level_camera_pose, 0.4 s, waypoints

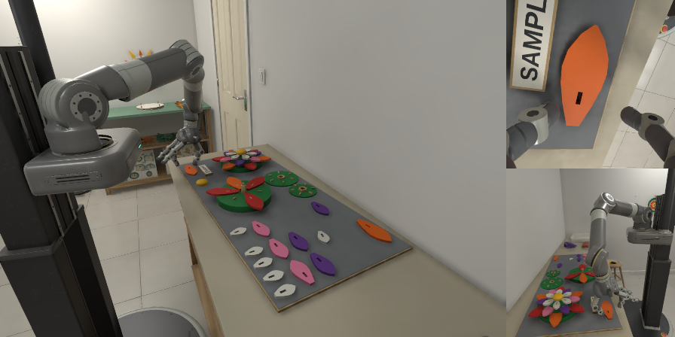R -345 514 1304, -19 97 -15, -77 -24 -59, 70, tips 0 -48 174, 30 124 157, 0 45 177, -30 125 157. Base. Camera 563, -1 39 92, 100 3 0
R414629576481597485423476441070t500500500i500500500m500500500r500500500 B500500500

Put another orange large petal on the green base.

R413630575481597485423476441070t500501500
